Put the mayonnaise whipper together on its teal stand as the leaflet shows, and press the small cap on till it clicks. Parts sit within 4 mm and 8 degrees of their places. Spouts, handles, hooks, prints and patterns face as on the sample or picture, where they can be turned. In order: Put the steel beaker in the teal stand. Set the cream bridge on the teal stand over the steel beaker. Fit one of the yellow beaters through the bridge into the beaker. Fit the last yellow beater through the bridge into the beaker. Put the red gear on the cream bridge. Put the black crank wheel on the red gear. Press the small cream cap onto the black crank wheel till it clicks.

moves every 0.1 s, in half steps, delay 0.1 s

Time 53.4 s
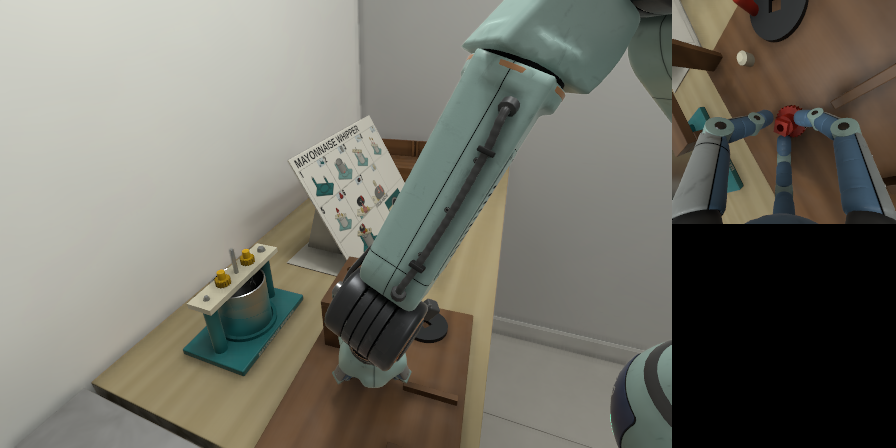C530 R506619345500585552500552415027t500478646i518511646m482511646e554493325

Rt500505500i496498500m504498500
Rt500503500i498499500m501500500
Rt500503498i496498498m504497498
Rt500506496i492495495m508495495
Rt500505497i493496496m507496496
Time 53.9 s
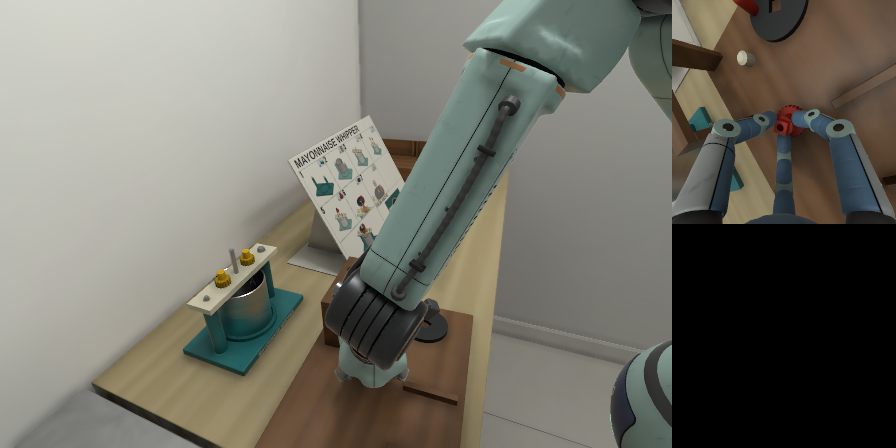C530 R506619345500585552500552415021t500482647i516510647m484509647e554493325

Ri494496497
hold
hold
R500486500
R500470500
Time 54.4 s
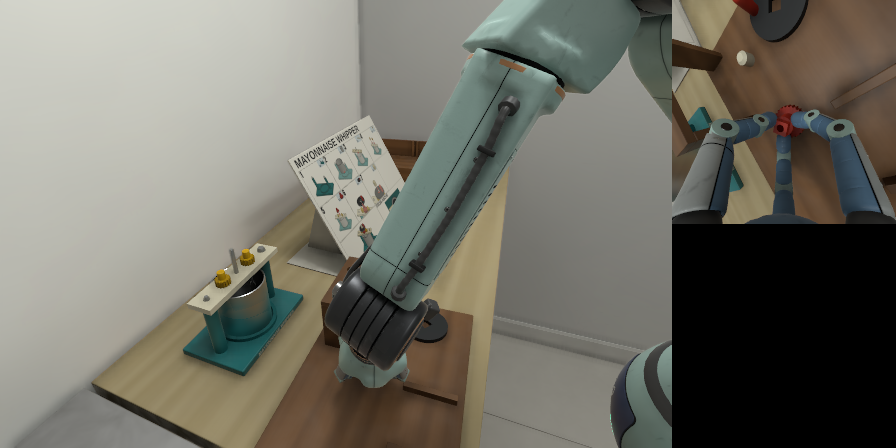C530 R506619345500585552500552415019t500482646i515509646m485509646e554493325

R501450498
R500434500499502502500
R493420505498518508500
R486414511496538513500
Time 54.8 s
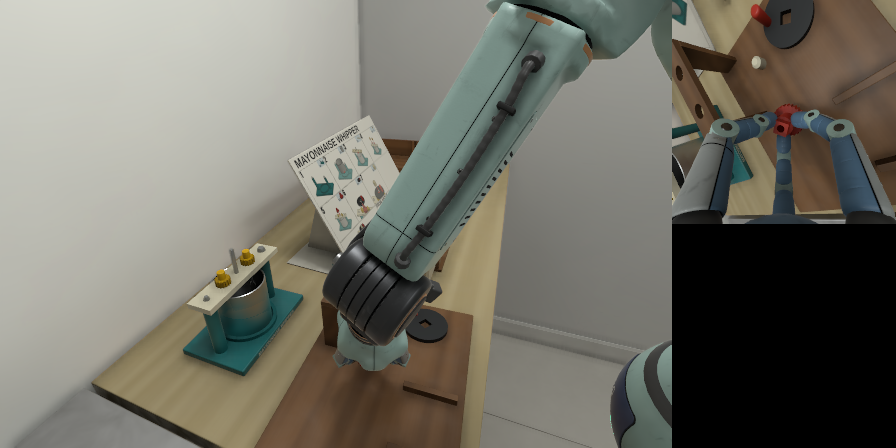C530 R506609345500586552499552414019t500483646i515509646m485508646e560488325

R478428514492556521500
R473446516491568527500t500505498i493495496m507497497
R472462517493574528500t500506498i492495496m508497497
R473468518491576527500i492494496
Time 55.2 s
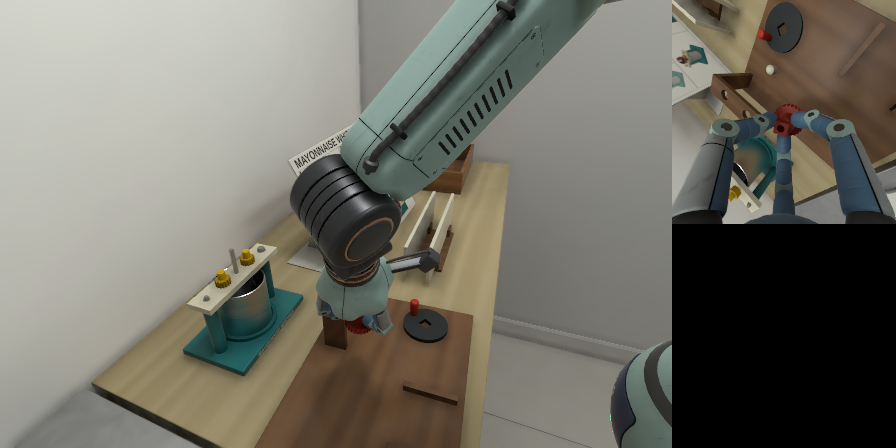C530 R502594348506588546460545420019t500483646i515509646m485508646e566484329

R473472518491574527500
R472472517492574525500
R472474517492576525500
R471476519491576524500
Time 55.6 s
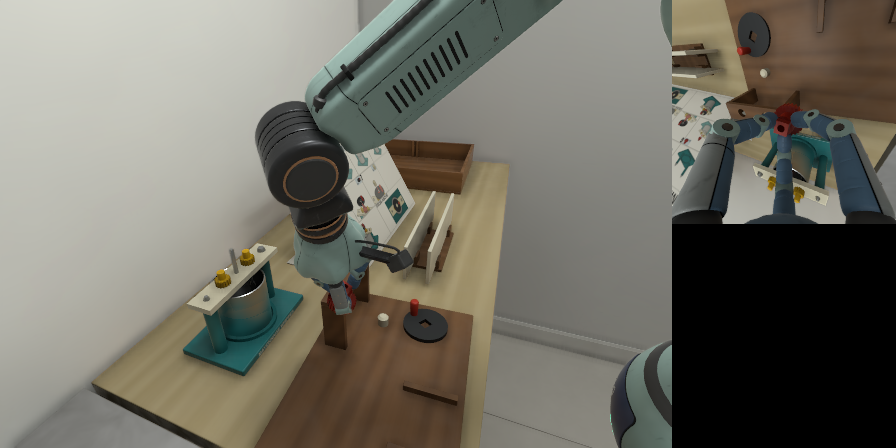C530 R496587351511593536416528454018t500483646i515509646m486509646e564485332

R470476521490576522500
R468476520490576522500
R468480520490576520500
R470480521489576519500
